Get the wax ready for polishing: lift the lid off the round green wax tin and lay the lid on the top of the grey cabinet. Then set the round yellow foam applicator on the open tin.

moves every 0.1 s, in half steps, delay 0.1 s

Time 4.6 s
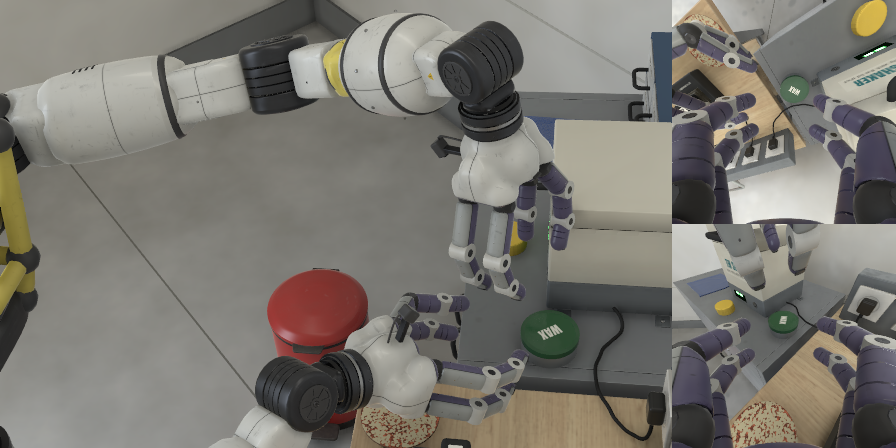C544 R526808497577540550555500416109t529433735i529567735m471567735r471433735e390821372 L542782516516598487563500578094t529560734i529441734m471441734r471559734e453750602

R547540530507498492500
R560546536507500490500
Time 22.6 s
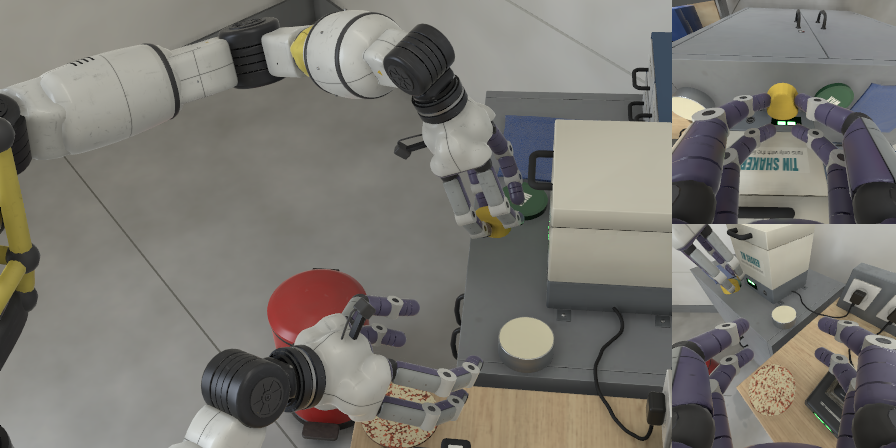C544 R506797487570550551559500419113t529430735i529569735m471570734r471430734e388811359 L541811573537593493516501599037t530529735i529467735m471474734r471526734e435778658

L492464401502498501500
L496472396502488501500
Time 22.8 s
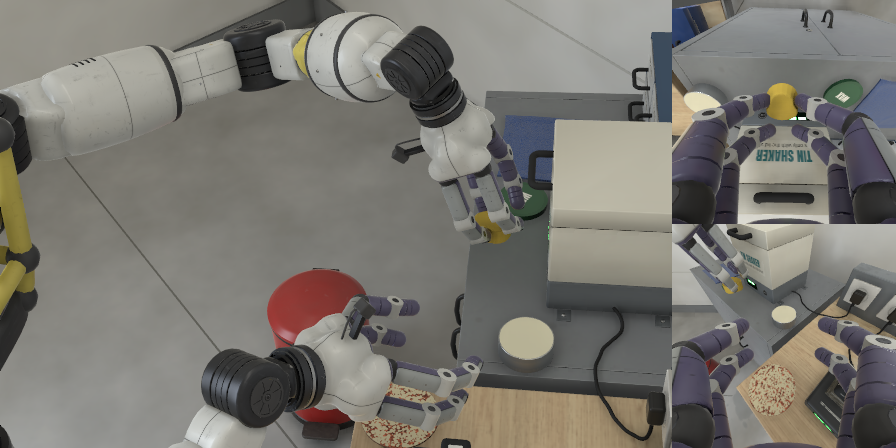C544 R506797487570550551559500419113t529430735i529569735m471570734r471430734e388811359 L540807565537593494516500599037t530529735i529467735m471473734r471527734e439776652

L500482401501478503500
L503492411499470502500
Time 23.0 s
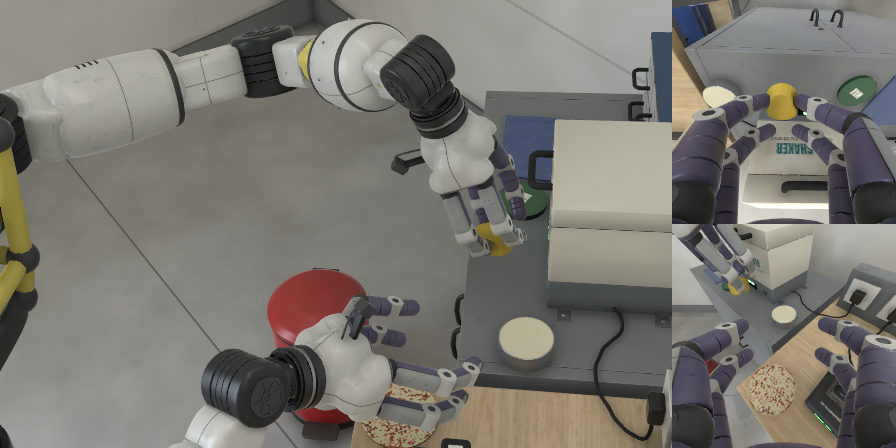C544 R506797487570550551559500419113t529430735i529569735m471570734r471430734e388811359 L540804554536593495513500599037t530529735i529467735m471473734r471527734e443774643

L505498424500464500500e528478412
L507504433500464500500e522484417
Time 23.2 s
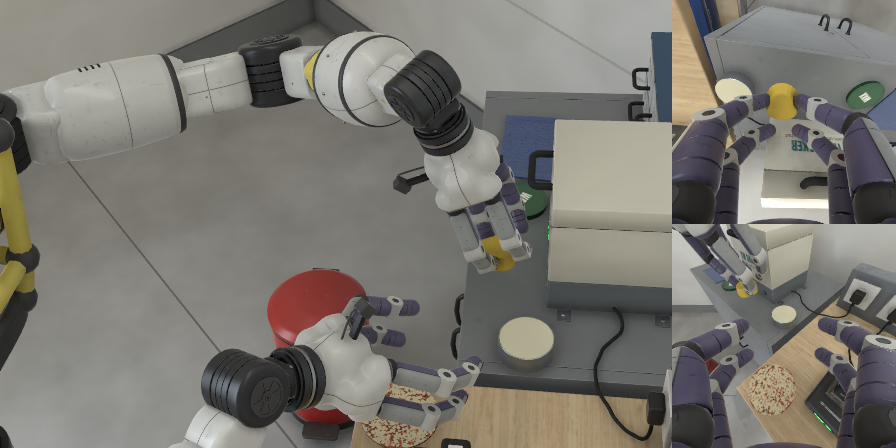C544 R506797487570550551559500419113t529430735i529569735m471570734r471430734e388811359 L540803545535594499502500600037t530529735i529467735m471473734r471527734e447772633

L508506435501466498500
L510514436501464498500
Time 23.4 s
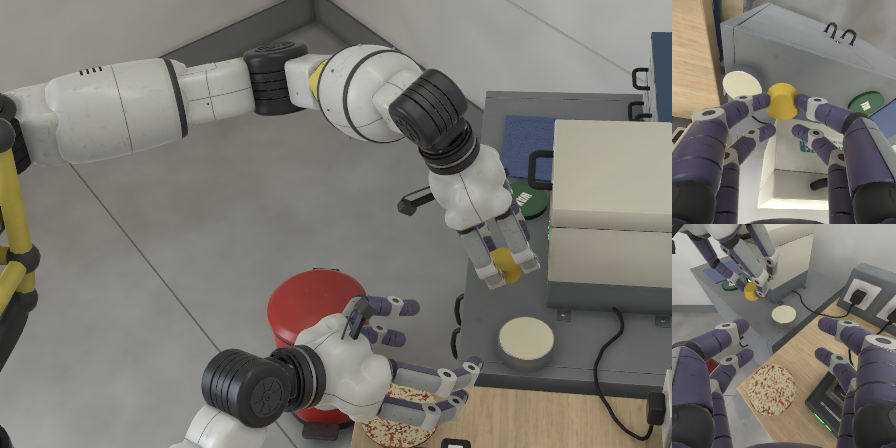C544 R506797487570550551559500419113t529430735i529569735m471570734r471430734e388811359 L541803538535594504488500599037t530529735i529467735m471473734r471527734e450770624

L513524433501464496500
L518538430501468496500
